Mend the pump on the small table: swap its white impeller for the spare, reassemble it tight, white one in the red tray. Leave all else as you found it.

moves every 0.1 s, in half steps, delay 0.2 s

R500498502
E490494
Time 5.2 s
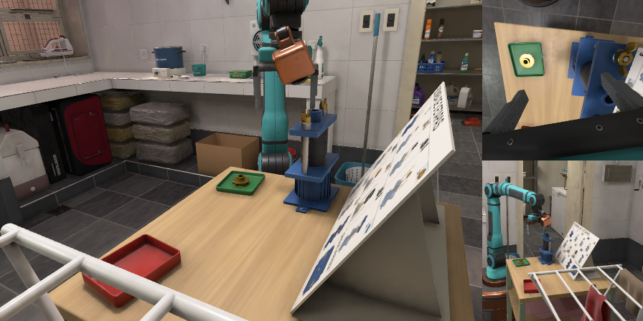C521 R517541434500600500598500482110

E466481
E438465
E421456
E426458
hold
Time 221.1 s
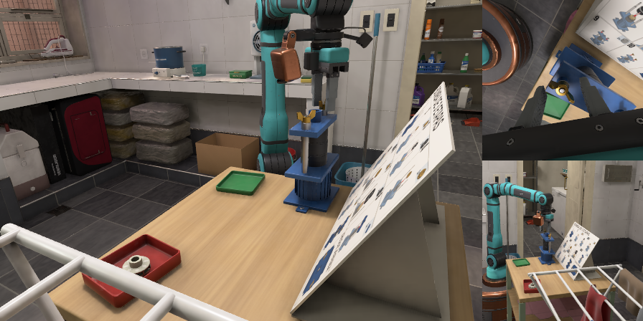C521 R539542436500600500528500404051

R495446505498500499531
R477414514
R455400527500500500538
R427410544
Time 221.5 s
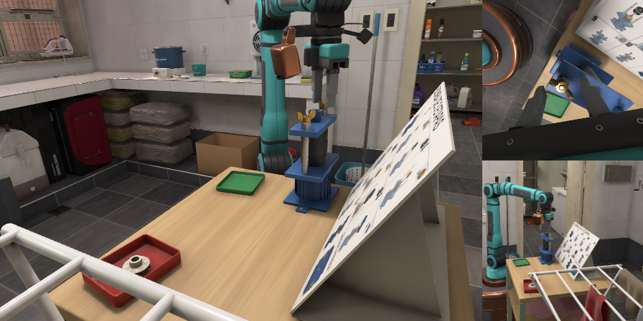C521 R539539436500600500527500404052

R410434553
R410464551
R428486542
R457498525
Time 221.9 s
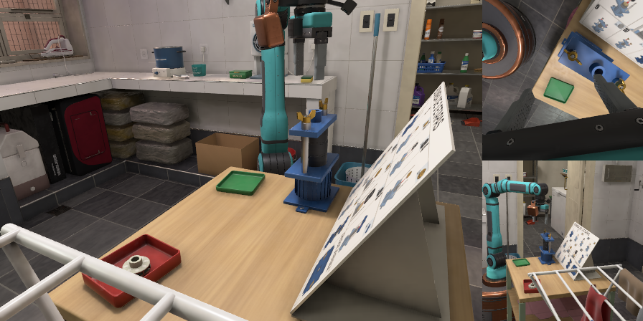C521 R529524442500600500527500404090

hold
hold
hold
hold
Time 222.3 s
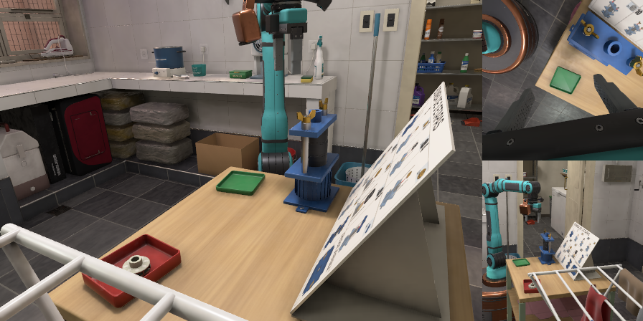C521 R519522447500600500527500404090

hold
hold
hold
hold
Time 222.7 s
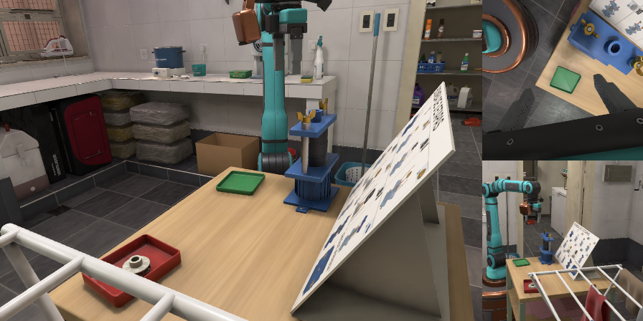C521 R519523447500600500527500404090

hold
hold
hold
hold
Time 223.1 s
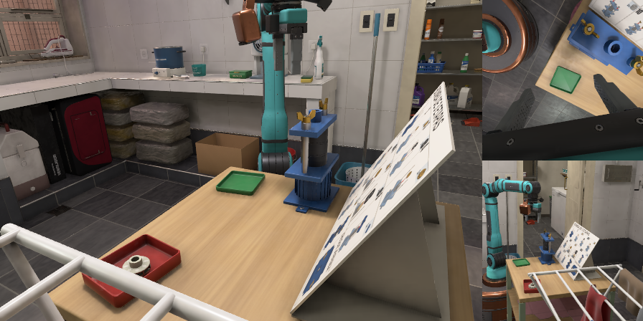C521 R519523447500600500527500404090

done
